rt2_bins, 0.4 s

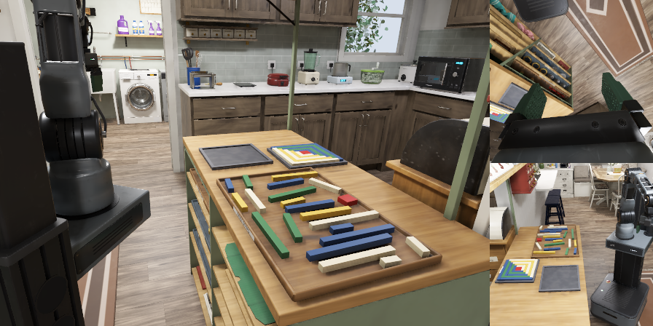R 385 208 300, 0 1 -100, 0 100 1, 94. Base. Camera -479 -564 435, 91 24 -35, 26 -96 2

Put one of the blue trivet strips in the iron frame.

0 127 141 125 125 128 128 0 134 128 108
